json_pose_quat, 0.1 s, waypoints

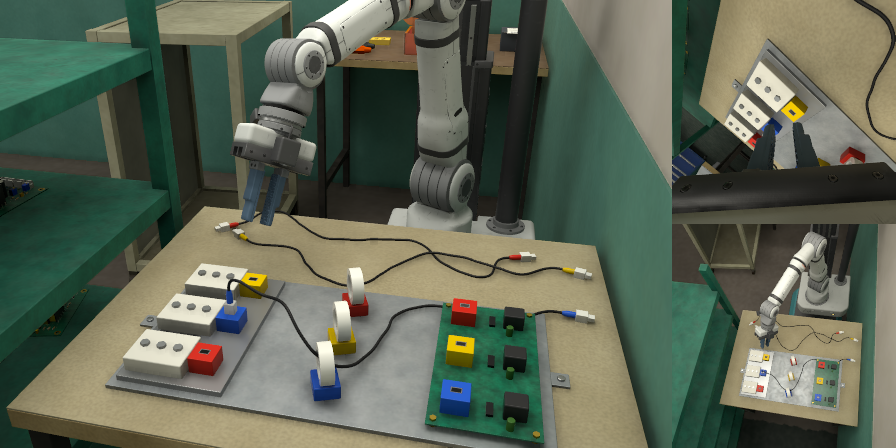R 566 -229 119, 48 -14 -87, -60 67 -44, 20. Base. Camera 1337 72 519, -87 -21 -45, -23 97 0
{"arm": {"position": [0.566, -0.229, 0.119], "rotation": [0.202, -0.371, 0.892, -0.163], "gripper": 0.020}, "base": [0.000, 0.000, 0.000]}

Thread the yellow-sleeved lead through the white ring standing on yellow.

{"arm": {"position": [0.554, -0.229, 0.119], "rotation": [0.165, -0.405, 0.882, -0.174]}}
